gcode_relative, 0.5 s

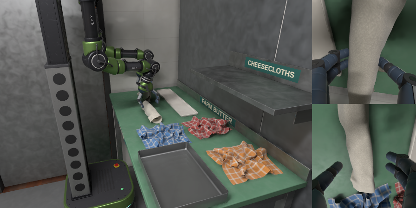R 373 -126 881, 22 0 -97, 97 1 22, 81, tips 0 -50 145, 12 49 147, -12 49 147. L 431 172 895, 21 -4 -98, -96 17 -21, 48, tips 0 32 145, 12 -33 147, -12 -33 147. Base. Camera 36 -1312 1393, 28 88 -39, 95 -31 -1

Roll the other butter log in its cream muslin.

T1 G91 G1 X0.0 Y0.0 Z0.0 A0.0 B0.0 C0.0 S82.1
T2 G91 G1 X-27.7 Y4.9 Z29.8 A-0.6 B-4.3 C3.9 S33.3
